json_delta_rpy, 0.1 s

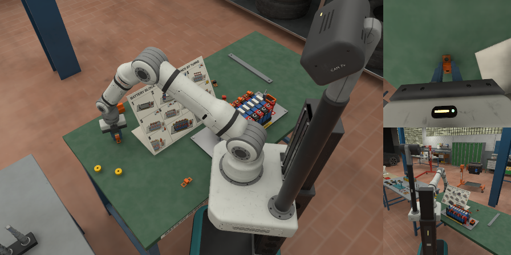R 626 -200 18, 0 0 -100, -89 -46 0, 19. Base. Camera 167 630 1117, 8 -64 -76, -99 -11 -1

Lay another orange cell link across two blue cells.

{"arm": {"position": {"x": 0.0, "y": 0.1, "z": 19.2}, "grip": 0.09}}
